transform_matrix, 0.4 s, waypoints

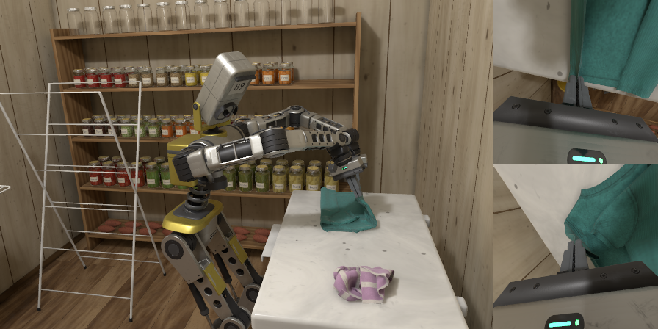R 569 57 967, 42 -4 -91, -90 7 -42, 2. L 530 341 898, 16 2 -99, -98 -7 -16, 3. Base. Camera 724 -1401 1535, -35 89 -30, 93 36 -4
right matrix: -0.082 -0.902 0.423 0.569 -0.997 0.073 -0.037 0.057 0.003 -0.425 -0.905 0.967; gripper: 0.002
left matrix: 0.070 -0.984 0.163 0.530 -0.998 -0.069 0.016 0.341 -0.004 -0.164 -0.986 0.898; gripper: 0.003
base: 0.000 0.000 0.000

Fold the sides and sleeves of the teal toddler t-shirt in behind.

right matrix: -0.246 -0.880 0.407 0.521 -0.969 0.223 -0.104 0.052 0.001 -0.420 -0.907 0.955; gripper: 0.000
left matrix: 0.071 -0.958 0.277 0.512 -0.997 -0.067 0.023 0.336 -0.004 -0.278 -0.961 0.893; gripper: 0.005
